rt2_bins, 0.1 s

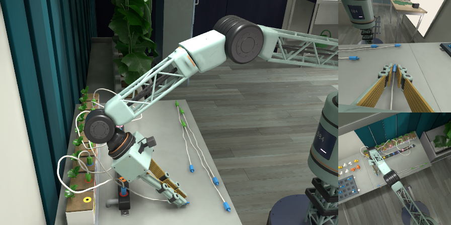R 828 291 848, -68 17 -71, 25 97 0, 15. Base. Camera 1007 1041 1583, -16 -86 -49, -99 16 4

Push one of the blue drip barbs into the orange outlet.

0 129 127 133 128 122 126 255 128 128 128
